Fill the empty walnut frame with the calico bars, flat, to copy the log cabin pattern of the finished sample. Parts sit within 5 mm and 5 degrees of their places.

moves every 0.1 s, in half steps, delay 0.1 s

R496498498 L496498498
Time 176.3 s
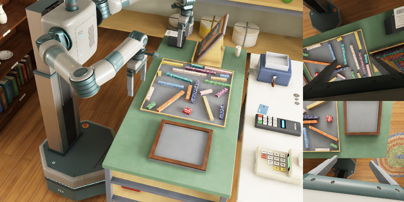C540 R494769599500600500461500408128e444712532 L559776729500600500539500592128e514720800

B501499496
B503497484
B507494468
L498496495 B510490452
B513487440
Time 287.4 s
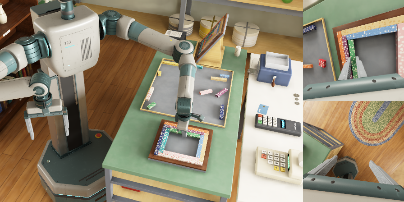C540 R408769512499600500402500478128e325718512 L559827581514595529478531408018e551743645

L491504504
hold
L494506504
hold
L494504504
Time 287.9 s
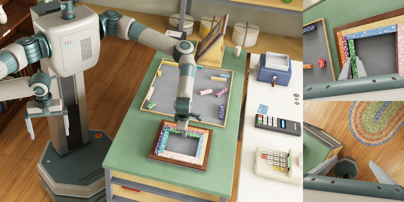C540 R408769512499600500402500478128e324718512 L559827581515595528478531408018e551743645

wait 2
L496500503498502499500
L499498502499502497500
L501498503498502495500
L501498503498502495500
hold
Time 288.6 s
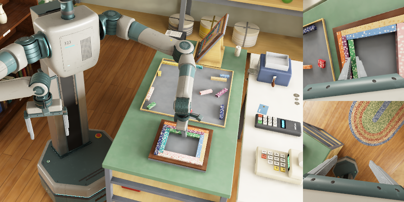C540 R408769512500600500402500478128e324718512 L559827581516595528478531408018e551743645

hold
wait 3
L501500503
L502500505
hold
hold
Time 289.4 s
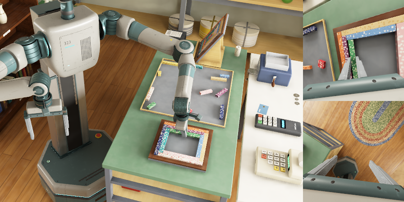C540 R408769512500600500402500478128e325718512 L559828581518595527478531408018e551743646

L501498503
hold
hold
L499498502501500498511
hold
hold
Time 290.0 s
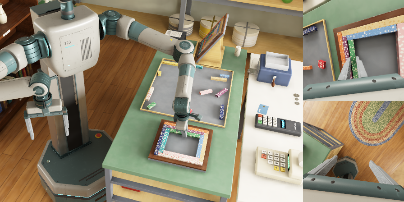C540 R408769512500600500402500478128e325718512 L559828581518594527478531408030e552743646

hold
L501498507
L503494517
L505492521
L504494518
L501496507
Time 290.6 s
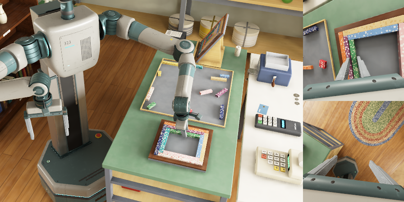C540 R408769511500600500402500478128e325718512 L560827583519594528478531408029e552742647

L497498496
L501486494
L510464498
L529444510499504502500
L553432524499512506500
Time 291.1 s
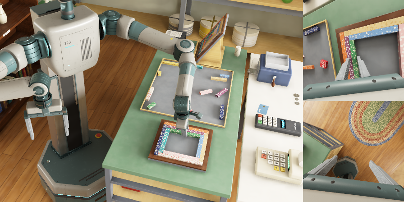C540 R408769512500600500402500478128e325718512 L560825583519594528478532408029e552741647

L577434539499524511500
L594444548500534513500
L602458559499542515500
L606472565498544517500
L605482571498546517500
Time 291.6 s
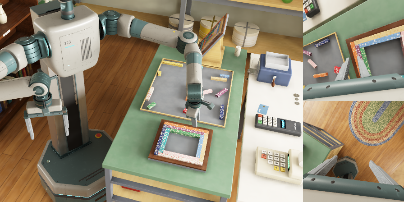C540 R408769512500600500402500478128e325718512 L575813590517596524461529413029e557734657

L601490578499546515500
L593494586497546514500
L584498594497546514500
L573498604497548514500
L557498612496548512500
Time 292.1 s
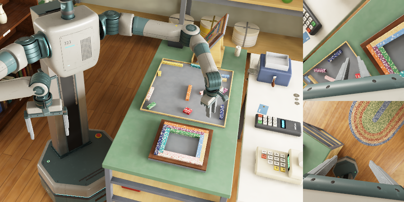C540 R408769512500600500402500478128e325718512 L595811606512598518432522429029e560733674

L538498620496548512500
L517498625496548512500e501494622
L494500627496548512500e494488631
L474500626496548512500
L454498620495546511500
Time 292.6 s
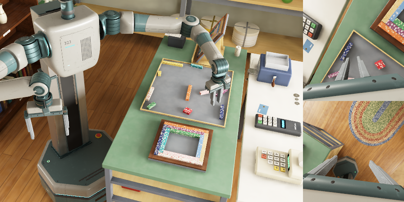C540 R408768512500600500402500478128e325718512 L602812629509599512411513456029e561732698

L441498616495546511500
L430500610495546511500
L421506606495548511500
L416512599495548511500
L410522593493548510500
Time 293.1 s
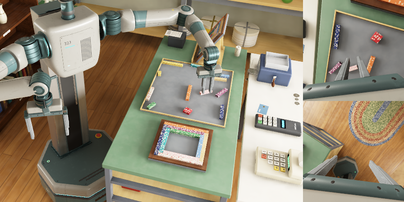C540 R408768512499600500402500478128e325718512 L591812653505600506401506487029e555731727

L413530584493544510500
L418540573494540508500
L436546555495530506500
L456548538498518504500
L474540520499508502500
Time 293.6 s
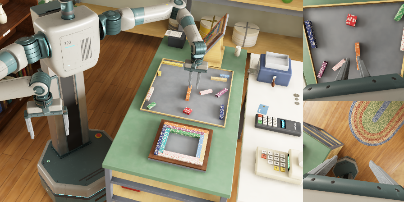C540 R408768512499600500402500478128e325718512 L574819669501600500402501517029e545732747

L487524509
hold
hold
hold
hold
hold
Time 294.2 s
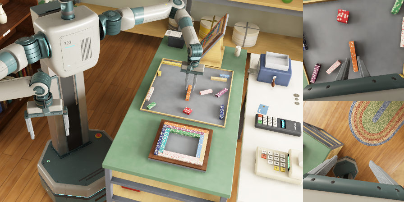C540 R408768512499600500402499478128e325718512 L571824671500600500402500521029e544732748

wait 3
L495506497
L492514494
L492520494
L496522495
L498522499
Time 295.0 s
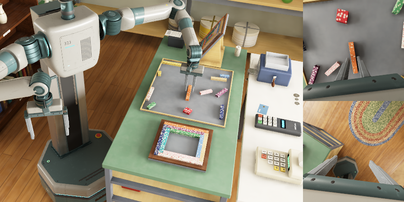C540 R408768512499600500402500478128e325718512 L570826670500600500402500521029e544733748

L497522501
L497516501
hold
L500502500
hold
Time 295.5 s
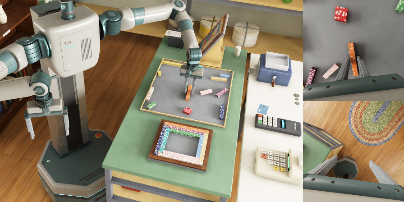C540 R408768512499600500402500478128e325718512 L570830670500600500402500521029e545734746

L499498502500500500470
hold
hold
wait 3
L497482501
L498464499
